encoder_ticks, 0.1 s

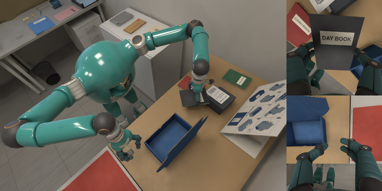R joints 150 80 -103 110 -72 77 -32, 520 -203 1018, 26 6 -97, 0 -100 -6, 31, tips 0 -25 146, 12 23 147, -12 24 147. L joints 114 78 -74 105 -78 91 13, 507 246 916, 0 0 -100, 77 -64 0, 99, tips 0 60 146, 12 -57 147, -12 -57 147. Torso joints 373. Base. Camera 727 -208 1678, -48 28 -83, 67 73 -14
3755,2954,875,3295,1232,2925,1683,31,0,-25,146,12,23,147,-12,24,147,3345,2937,1205,3245,1158,3088,2201,99,0,60,146,12,-57,147,-12,-57,147,373,0,0,2048

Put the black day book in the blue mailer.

3759,2955,877,3295,1234,2929,1682,31,0,-25,146,12,24,147,-12,24,147,3384,2830,1187,3185,1155,3092,2373,85,0,38,147,12,-39,147,-12,-39,147,370,0,0,2048
